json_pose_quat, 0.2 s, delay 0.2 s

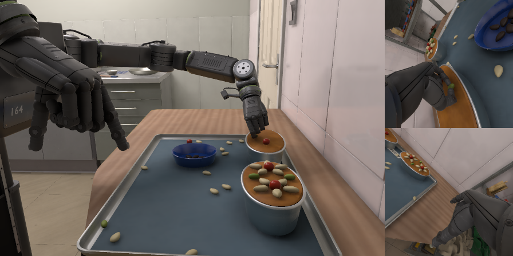R 419 -309 1166, 0 0 -100, 99 13 0, 61, tips 12 -11 103, 13 89 104, 5 36 62, -8 33 55, -18 33 50. L 617 262 995, 25 1 -97, -5 100 0, 2, tips 14 -27 91, 16 -46 92, 6 -38 55, -9 -35 49, -18 -34 45. Base. Camera 607 -600 1273, -19 94 -28, 98 19 -2
{"right": {"position": [0.419, -0.309, 1.166], "rotation": [0.000, 0.661, 0.750, 0.001], "gripper": 0.061, "thumb": [0.012, -0.011, 0.103], "index": [0.013, 0.089, 0.104], "middle": [0.005, 0.036, 0.062], "ring": [-0.008, 0.033, 0.055], "little": [-0.018, 0.033, 0.050]}, "left": {"position": [0.617, 0.262, 0.995], "rotation": [0.128, -0.022, 0.992, 0.003], "gripper": 0.002, "thumb": [0.014, -0.027, 0.091], "index": [0.016, -0.046, 0.092], "middle": [0.006, -0.038, 0.055], "ring": [-0.009, -0.035, 0.049], "little": [-0.018, -0.034, 0.045]}, "base": [0.000, 0.000, 0.000]}

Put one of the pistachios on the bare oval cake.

{"right": {"thumb": [0.012, -0.010, 0.104], "little": [-0.018, 0.033, 0.049]}, "left": {"position": [0.618, 0.262, 0.989], "rotation": [0.129, -0.026, 0.991, 0.004], "gripper": 0.006, "thumb": [0.014, -0.024, 0.091], "index": [0.016, -0.050, 0.092]}}
